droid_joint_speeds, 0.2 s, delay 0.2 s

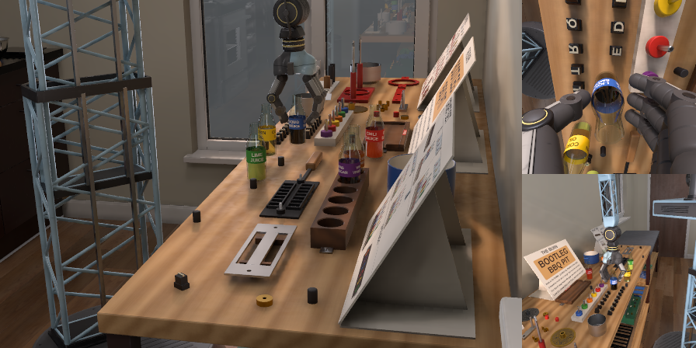R joints -63 62 2 121 25 -5 -4, 272 448 81, 3 3 -100, 73 69 4, 53, tips 0 -39 176, 30 36 178, 0 37 178, -30 37 178. Torso joints 862. Base. Camera 1930 -724 546, -81 51 -30, 54 84 -3

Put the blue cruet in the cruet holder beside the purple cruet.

[0.00, 0.00, 0.00, 0.00, 0.00, 0.00, 0.00, 0.76, 0.000, 0.030, -0.012, 0.000, -0.004, -0.007, 0.000, -0.007, -0.007, 0.000, -0.004, -0.005, 0.000, 0.000, 0.000, 0.00]
